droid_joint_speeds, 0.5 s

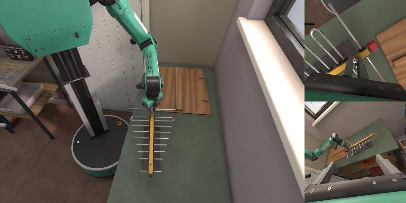R joints -16 37 23 142 -86 78 -10, 364 -235 471, 33 82 -47, 74 -53 -41, 110. L joints -4 34 -19 112 30 -94 40, 398 304 136, 0 -1 -100, -21 98 -1, 11. Torso joints 928. Base. Camera 911 -9 908, -56 34 -76, 51 86 1

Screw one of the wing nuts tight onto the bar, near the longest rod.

[0.00, 0.00, 0.00, 0.00, 0.00, 0.00, 0.00, 0.00, 0.27, 0.39, -0.51, -0.01, 0.29, 0.27, -1.61, 0.99, 0.000, 0.000, 0.000, 0.000]
